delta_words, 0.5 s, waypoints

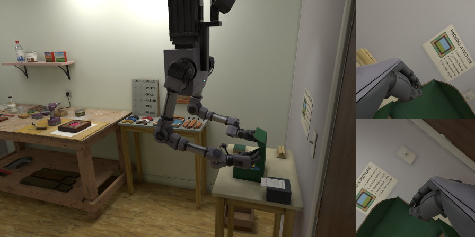R 400 627 1207, 83 -5 56, 56 0 -83, 4, tips 15 36 124, 21 54 126, 5 56 125, -12 43 56, -28 40 51. L 490 626 1423, 19 -5 -98, -98 0 -19, 3, tips 15 -36 125, 21 -53 125, 5 -55 126, -12 -43 56, -28 -40 51. Base. Camera 811, -1 32 95, 100 4 0

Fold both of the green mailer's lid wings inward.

R left 1 up 1 away 16 ccw 1 open 5t500498498i500506500m500505500r500499500l500499501 L left 12 up 1 near 11 cw 1 tipright 1 open 5t500502498i500494500m500495500r500501500l500500500 B500500500
